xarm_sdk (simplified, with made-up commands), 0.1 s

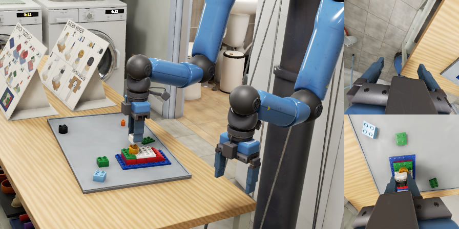R 487 -174 105, 0 0 -100, -32 -95 0, 31. L 496 229 130, 0 0 -100, 0 -100 0, 94. Base. Camera 1514 973 808, -67 -65 -38, -71 70 7
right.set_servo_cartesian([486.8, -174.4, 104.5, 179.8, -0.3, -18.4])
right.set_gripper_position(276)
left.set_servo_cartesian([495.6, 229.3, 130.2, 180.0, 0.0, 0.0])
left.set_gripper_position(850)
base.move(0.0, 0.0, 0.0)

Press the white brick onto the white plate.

right.set_servo_cartesian([451.7, -164.6, 101.1, 180.1, 0.2, -22.2])
right.set_gripper_position(184)
left.set_servo_cartesian([496.0, 229.2, 130.0, 180.0, 0.0, 0.0])
base.move(0.1, 0.0, 0.0)
